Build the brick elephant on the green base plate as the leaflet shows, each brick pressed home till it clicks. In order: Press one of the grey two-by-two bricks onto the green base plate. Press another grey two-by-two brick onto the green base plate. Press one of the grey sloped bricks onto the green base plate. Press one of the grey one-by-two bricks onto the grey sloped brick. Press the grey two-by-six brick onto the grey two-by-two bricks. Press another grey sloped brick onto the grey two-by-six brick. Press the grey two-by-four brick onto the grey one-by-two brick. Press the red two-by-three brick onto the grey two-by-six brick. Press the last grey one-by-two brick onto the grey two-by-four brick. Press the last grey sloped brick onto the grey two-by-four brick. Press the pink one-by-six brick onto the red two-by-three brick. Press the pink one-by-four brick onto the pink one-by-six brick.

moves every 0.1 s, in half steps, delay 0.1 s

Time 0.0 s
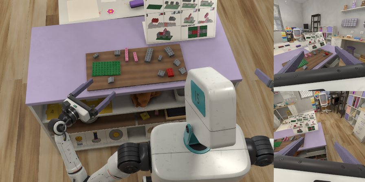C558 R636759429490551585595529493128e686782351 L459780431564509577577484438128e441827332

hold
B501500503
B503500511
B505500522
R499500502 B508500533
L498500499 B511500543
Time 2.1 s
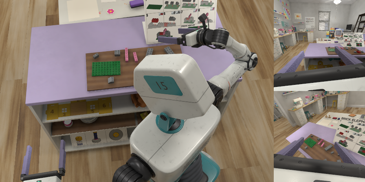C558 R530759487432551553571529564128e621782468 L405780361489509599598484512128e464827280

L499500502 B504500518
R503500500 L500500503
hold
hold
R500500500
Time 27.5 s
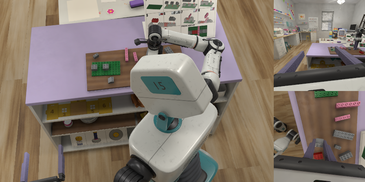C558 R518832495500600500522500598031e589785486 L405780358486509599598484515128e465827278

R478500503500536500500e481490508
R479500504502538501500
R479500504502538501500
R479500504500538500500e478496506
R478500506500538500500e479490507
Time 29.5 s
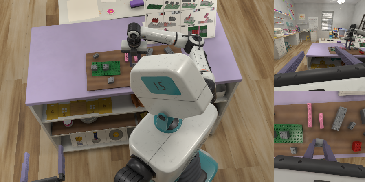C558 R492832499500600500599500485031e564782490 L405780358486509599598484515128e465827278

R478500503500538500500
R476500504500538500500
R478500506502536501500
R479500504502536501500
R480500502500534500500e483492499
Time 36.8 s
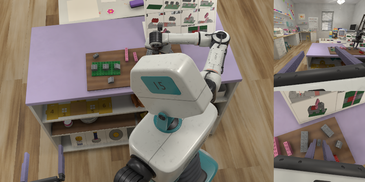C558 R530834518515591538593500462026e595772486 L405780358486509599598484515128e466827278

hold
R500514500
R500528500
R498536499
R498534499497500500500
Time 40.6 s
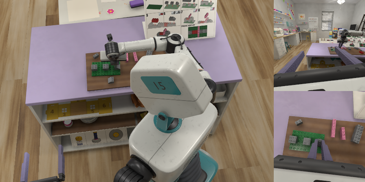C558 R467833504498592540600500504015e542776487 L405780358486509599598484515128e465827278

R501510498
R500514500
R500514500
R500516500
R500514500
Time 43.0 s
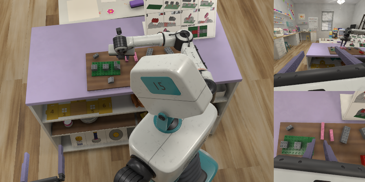C558 R481828510501591541600501496042e554773490 L404781358487509599598484515128e465827278

R593508540498516499500
R593516540500516500500
R589522539501516498500
R580522534501514498500
R551518522501510498500
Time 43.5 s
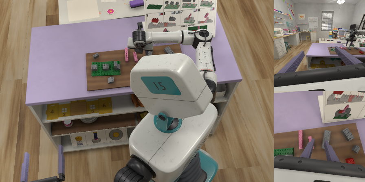C558 R509832522508591541598500479042e580774490 L405780358487509599598484515128e465827278

R524514508
hold
R502502501
hold
hold
R500514500
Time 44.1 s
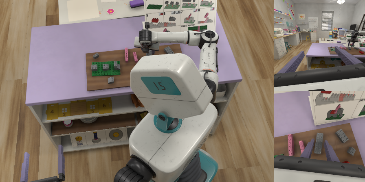C558 R514834524510590541597500476042e582774490 L405780358486509599598484515128e465827278

R500526500
R500534500
R500536500
R500522500
R500508500
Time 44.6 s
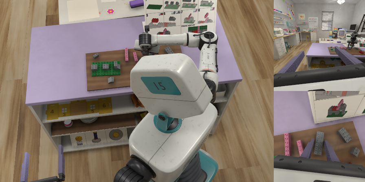C558 R514841524510591541597500476042e582776490 L405780358486509599598484515128e465827278

R500500500
R500500500499500502460
R500500500499500502460
R500500500500500500460
hold
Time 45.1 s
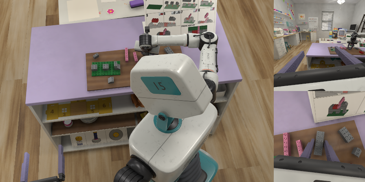C558 R514842524510591541597500476042e582777489 L405780358486509599598484515128e465827278

R500500500500500500464
hold
hold
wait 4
R490482497500492500500
R477460494500484500500e495480503
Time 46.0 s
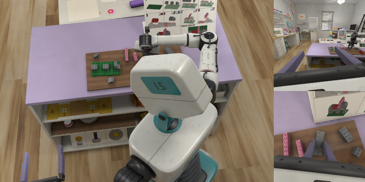C558 R514842524510591541597500477031e582777489 L405780358486509599598484515128e465827278

R463440489500474500500
R455432486500466500500
R454448484500464500500
R453472486500464500500
R451490485500464500500
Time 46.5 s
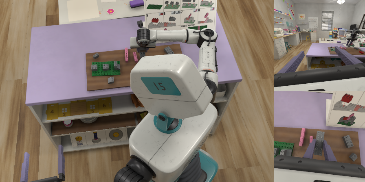C558 R503827521497591542600500506031e580772490 L405780358486509599598484515128e465827278

R451498485500464500500
R451500485500464500500
R451500485500462500500
R453500486500462500500
R453500486499464502500
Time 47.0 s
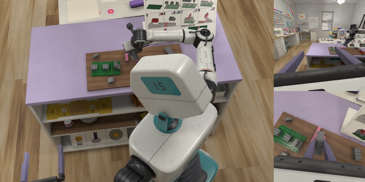C558 R488826516482591538590499544031e575772491 L405780358486509599598484515128e465827278

R452502483499464502500
R452500483502464501500
R451500485502464501500
R451500485500464500500
R453500486500464500500
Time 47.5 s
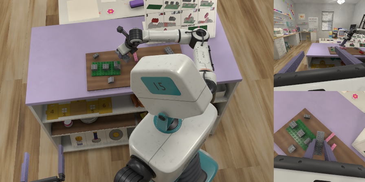C558 R474826512470591529569499572031e569773491 L405780358486509599598484515128e465827278

R453500486499462502500
R453500486499462502500
R451500485500464500500
R451498485500464500500
R453498486502464501500e471496498
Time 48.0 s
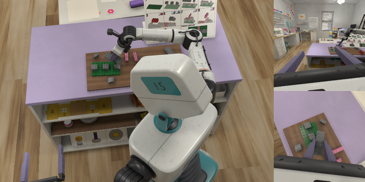C558 R461826507462591516539500592031e561774491 L404780358486509599598484515128e465827278

R453500486502464501500
R452500483500464500500
R452500483499464502500
R454500484499464502500
R463500489502470501500
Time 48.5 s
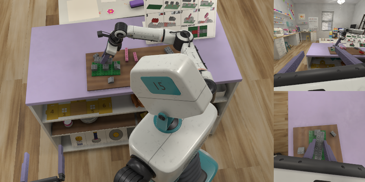C558 R449826503458591503508501600031e552774490 L405780358486509599598484515128e465827278

R473500492502480501500
R485508496500490500500
R496516499
hold
hold
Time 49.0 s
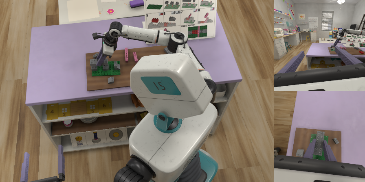C558 R444829502458591498495500600031e545775488 L405780358486509599598484515128e465827278

hold
hold
R500514500
R500528503
R499528502
R500520500
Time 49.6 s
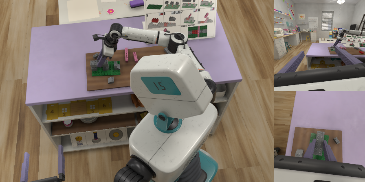C558 R444832502458591498495500600031e545777488 L405780358486509599598484515128e465827278

R500516500
R502514501
R500516500
R500524500
R500532500
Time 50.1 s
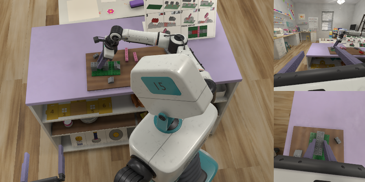C558 R444835502458591498495500600031e546778488 L405780358486509599598484515128e465827278

R500538500
R500538500
R500536500
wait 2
R500538500
R500540500
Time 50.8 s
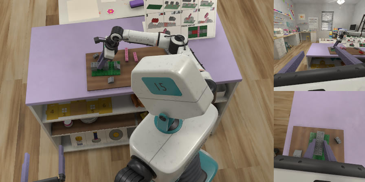C558 R444835502457590498495500600031e546778488 L405780358486509599598484515128e465827278

hold
hold
R500520500500500497511
R500504500
R500500500
hold
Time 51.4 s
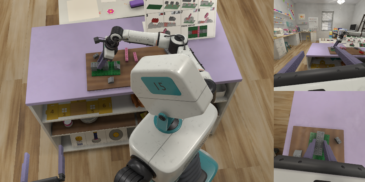C558 R444836502457590498495500600037e546778488 L405781358486509599598484515128e465827278

hold
R500498500
hold
hold
hold
R500482500
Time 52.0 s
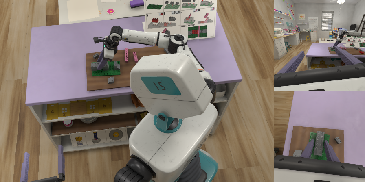C558 R444835502458591498495500600042e546778488 L405780358486509599598484515128e465827278

R502466497
R512464484
R526472467500498500500
R541484448500496500500
R551496431500494500500
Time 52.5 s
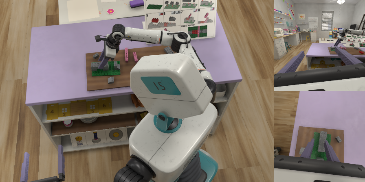C558 R448828497457590498495500600042e549775489 L405780358486509599598484515128e465827278

R552510427
R548520436498496499500
R532530456
R514534478
R505522494
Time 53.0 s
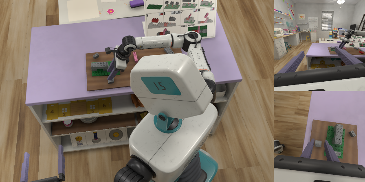C558 R459832481457590497491499600042e562777491 L405780358486509599598484515128e465827278

hold
hold
hold
R500514500
R500528500500498500500
R499536502
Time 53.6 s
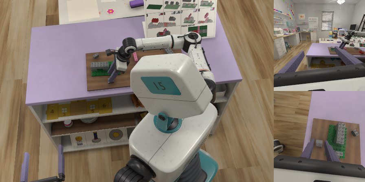C558 R460835481458591496491500600042e563778491 L405780358486509599598484515128e465827278

R500534503e498506499
R502522501
R500506500500500500500
hold
R500500500500500500460
